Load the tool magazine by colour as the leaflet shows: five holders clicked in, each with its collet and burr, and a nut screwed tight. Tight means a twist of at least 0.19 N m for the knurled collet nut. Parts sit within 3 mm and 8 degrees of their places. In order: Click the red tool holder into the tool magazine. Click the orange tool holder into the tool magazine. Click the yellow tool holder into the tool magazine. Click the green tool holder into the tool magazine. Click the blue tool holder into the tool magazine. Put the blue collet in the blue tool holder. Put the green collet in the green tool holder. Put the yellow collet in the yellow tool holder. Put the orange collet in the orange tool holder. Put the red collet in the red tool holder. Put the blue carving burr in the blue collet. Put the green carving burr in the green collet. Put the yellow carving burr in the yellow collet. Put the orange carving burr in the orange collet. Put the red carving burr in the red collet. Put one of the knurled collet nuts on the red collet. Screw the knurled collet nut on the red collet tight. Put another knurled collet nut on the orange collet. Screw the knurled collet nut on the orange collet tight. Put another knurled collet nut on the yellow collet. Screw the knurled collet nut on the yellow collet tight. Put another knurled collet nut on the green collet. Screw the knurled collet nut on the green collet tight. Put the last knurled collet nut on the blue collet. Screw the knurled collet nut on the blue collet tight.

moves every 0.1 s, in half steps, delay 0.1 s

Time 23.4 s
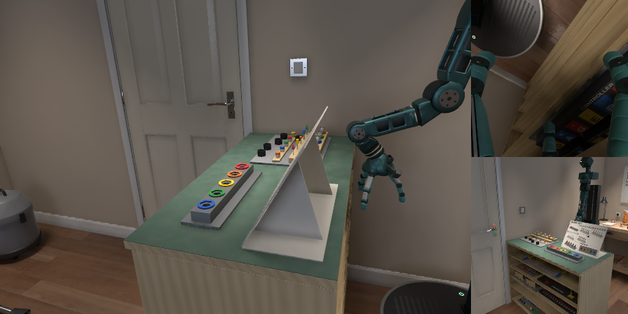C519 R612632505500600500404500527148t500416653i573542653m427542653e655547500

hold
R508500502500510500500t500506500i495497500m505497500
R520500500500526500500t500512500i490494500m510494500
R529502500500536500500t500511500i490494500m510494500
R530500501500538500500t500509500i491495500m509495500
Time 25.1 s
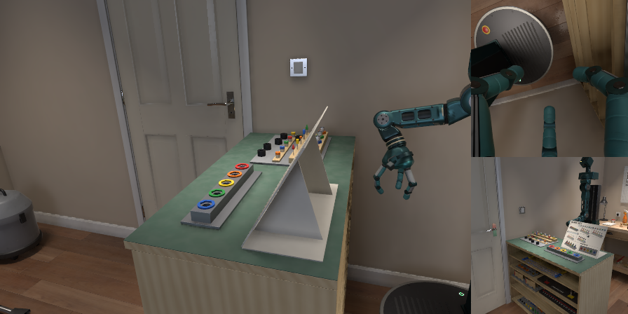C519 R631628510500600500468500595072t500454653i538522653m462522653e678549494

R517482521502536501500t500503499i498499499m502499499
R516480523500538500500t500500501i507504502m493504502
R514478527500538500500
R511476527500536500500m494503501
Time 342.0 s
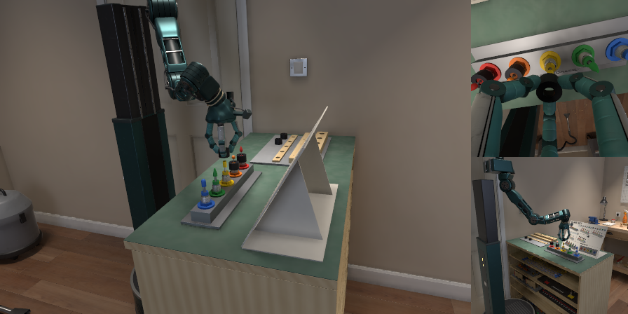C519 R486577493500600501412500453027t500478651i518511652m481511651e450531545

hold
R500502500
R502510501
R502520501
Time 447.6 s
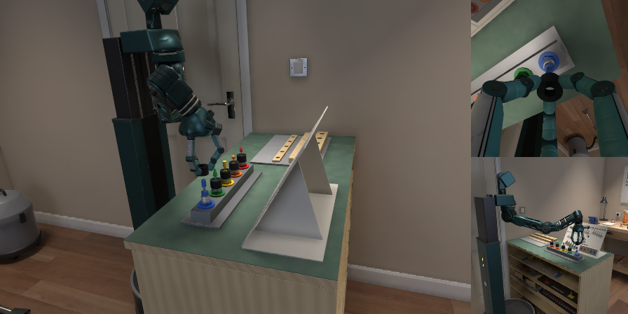C519 R472576457500600500401500487027t500479652i519511651m481511652e445546515

Ri467483478m533479476
Ri467483478m533479476
R501504503i467483477m533479475
R501512503i467483477m533479475
R501520503i467483477m533479476
R501532503i467483477m533479476
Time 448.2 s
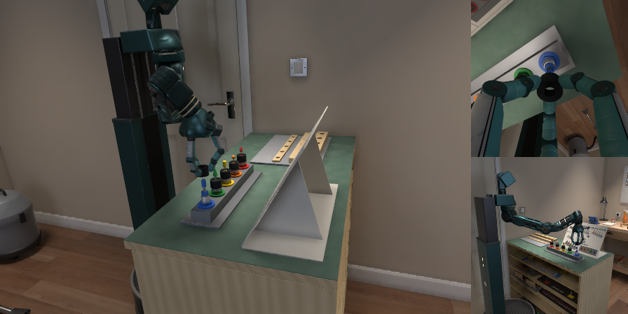C519 R472577458500600500401500487027t500479652i519511651m481511652e445547515

R501542503i467483477m533479475
R500542500i467483477m533479475
R500536500i467483477m533479476
R500532500i467483477m533479476
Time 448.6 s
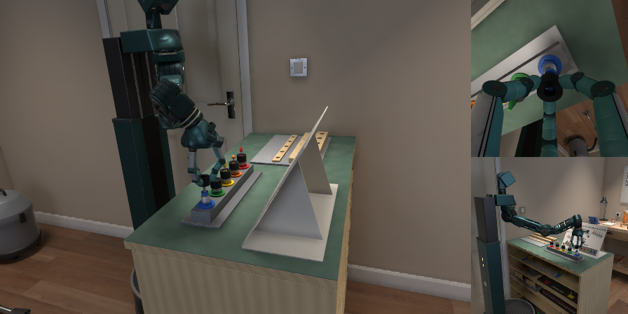C519 R473585458500600500401500487027t500479652i519511651m481511652e445552516

R500528500i467483477m533479476
R500524500i467483477m533479475
R499520502i467483477m533479475
R500516500i467483477m533479476
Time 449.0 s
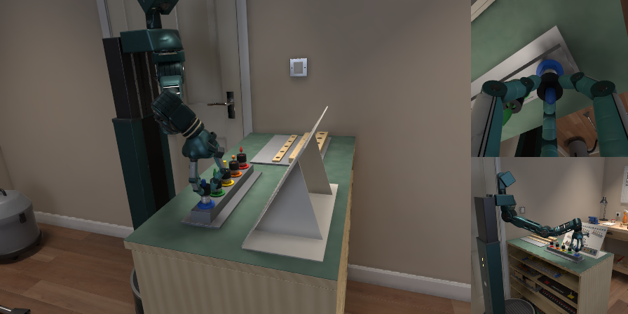C519 R473592458500600500401500487027t500479652i519511651m481511652e445555517

R500512500i467483477m533479476
Ri467483477m533479476
R500506500500510500500i467483477m533479476
R500506500500552500500i467483477m533479476
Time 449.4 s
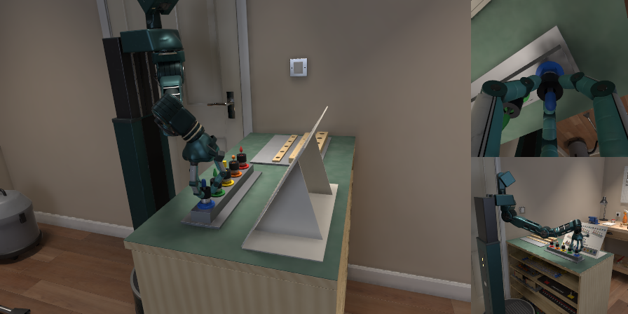C519 R473593458500600500401500487027t500479652i519511651m481511652e445556518

R500506500500592500500i467483477m533479476
R499506502500612500500t499527485i467483477m533479476
R499506502500614500500t499527485i467483477m533479476
R499506502500612500500i467483477m533479476
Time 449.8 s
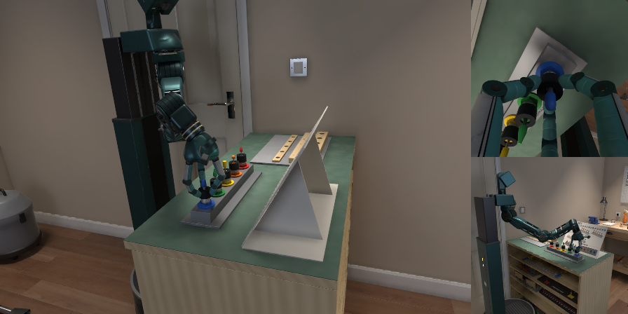C519 R473593458500600500409500541027t500479652i519511651m481511652e446566523

R499506502500600500500i467483477m533479476
R501506503500562500500i467483477m533479476
Rt499528485i467483477m533479476
R501506503499504502500i467483477m533479476
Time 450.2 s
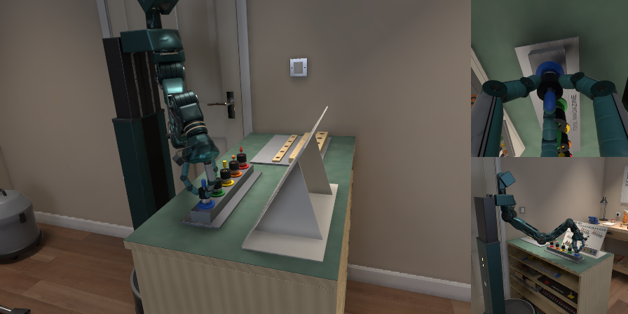C519 R473594458501600500453501588027t500479652i519511651m481511652e450572527

Ri467483477m533479476
Ri467483477m533479476
Rt500520490i475487486m524484485
R499504502t500506498i492496497m508495497
Rt500499500i501500500m499500500
R500500500t500499500
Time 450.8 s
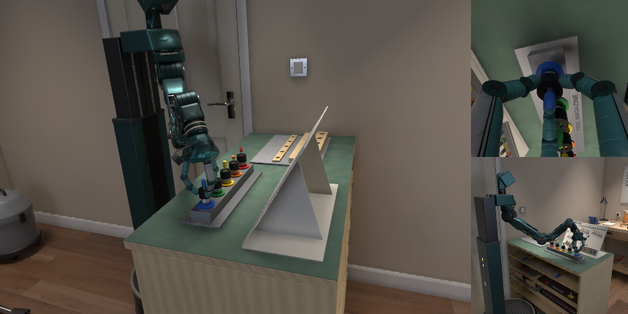C519 R473593458500600499454501589029t500477652i520512652m480511652e450572527

R500498500502490501500t500499500i501501500m499501500
R500498500502450501500t500498500i501501500m499501500
R500498500500408500500t500496500i504502500m496503500
R500498500500390500500t500495500i504503500
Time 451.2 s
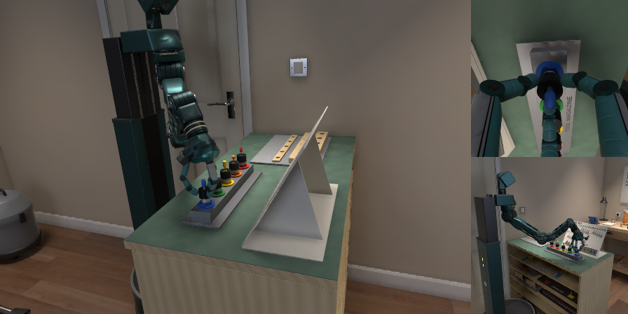C519 R473593458500600500434500575034t500475652i523513652m478513653e449571526

R500498500501386498500t500497500
R498500499501386498500i501500501
R501500498501392498500
R501498498501412498500
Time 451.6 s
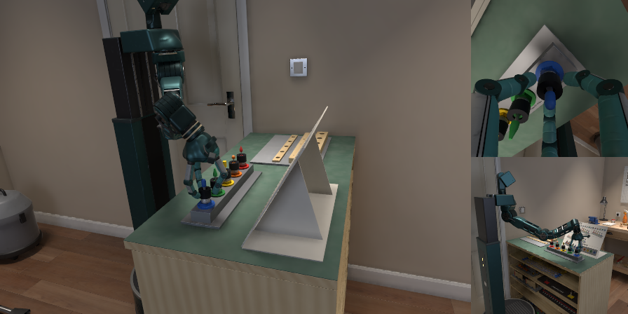C519 R472593458499600500400499502042t500471652i526515652m475514653e445561520

R500498500501432498500
R500500500500442500500
R500500500500448500500
R502498501500468500500
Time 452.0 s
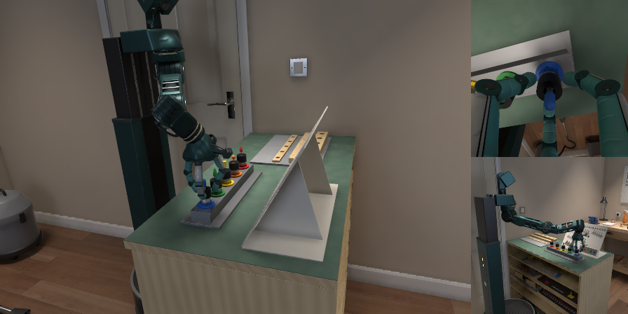C519 R473593458500600500411500454042t500471652i525515653m475515653e446546515

hold
hold
R498500499500500500500
hold
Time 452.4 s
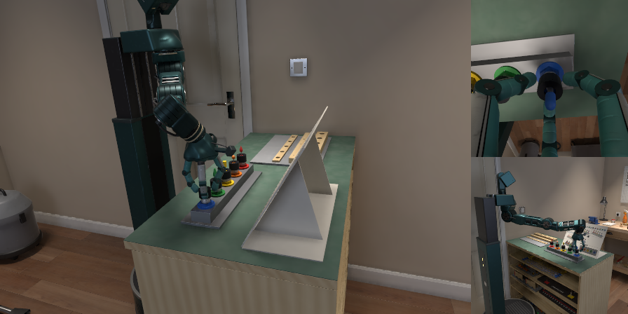C519 R473593458500600500416500445042t500471652i525515653m475515653e447538513

R500500500
hold
hold
R500502500t500503500i497498500m503498500
